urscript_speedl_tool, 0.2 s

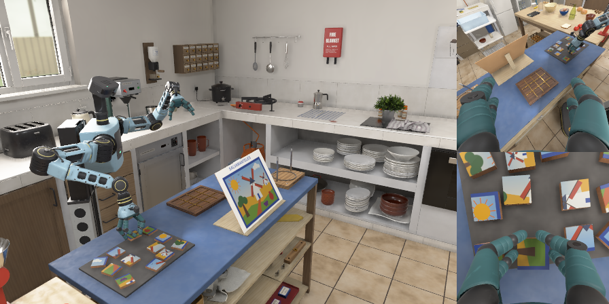R -419 793 1261, 23 95 -20, -67 0 -75, 12, tips 19 -16 129, 19 12 128, -19 34 131, -19 -32 131. L -275 412 1885, 30 57 -76, -95 13 -27, 112, tips 19 66 131, 19 -66 131, -19 -66 131, -19 66 131. Base. Camera 848, -1 32 95, 100 2 0

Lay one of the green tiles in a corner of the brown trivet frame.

speedl(in_tool([0.075, -0.160, -0.025, 0.22, -0.10, -0.62]), a=5) # right
rq_move(229) # right
set_thumb([0.000, 0.000, 0.000]) # right
set_index([0.000, 0.000, 0.000]) # right
set_middle([0.000, 0.000, 0.000]) # right
set_ring([0.000, 0.000, 0.000]) # right
speedl(in_tool([0.000, 0.000, 0.000, 0.00, 0.00, 0.00]), a=5) # left
rq_move(0) # left
set_thumb([0.000, 0.000, 0.000]) # left
set_index([0.000, 0.000, 0.000]) # left
set_middle([0.000, 0.000, 0.000]) # left
set_ring([0.000, 0.000, 0.000]) # left
set_base([0.000, 0.000, 0.00])
